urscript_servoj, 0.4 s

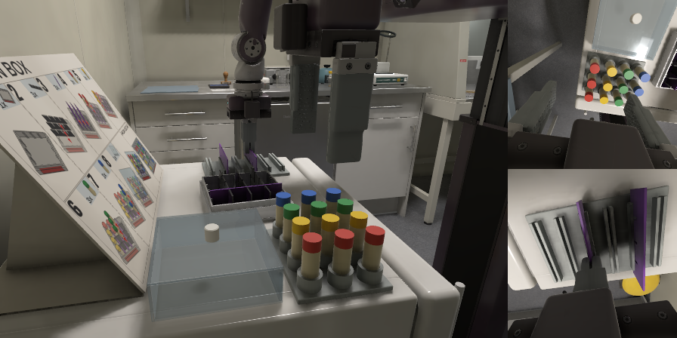R joints -6 61 38 69 0 11 -86, 439 -151 52, 0 0 -100, 100 3 0, 2. L joints 16 46 19 93 0 21 -16, 449 299 196, 0 0 -100, 0 -100 0, 94. Torso joints 885. Base. Camera 577 602 276, -18 -92 -34, -98 20 0
servoj([-0.0990, 1.0670, 0.6716, 1.2008, -0.0002, 0.1988, -1.4987]) # right
rq_move(251) # right
servoj([0.2779, 0.8106, 0.3388, 1.6273, 0.0072, 0.3682, -0.2855]) # left
rq_move(0) # left
set_torso([0.885])
set_base([0.000, 0.000, 0.0000])

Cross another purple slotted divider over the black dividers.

servoj([-0.0992, 1.0221, 0.6791, 1.2343, -0.0007, 0.2022, -1.4979]) # right
rq_move(254) # right
set_base([0.000, 0.000, 0.0001])
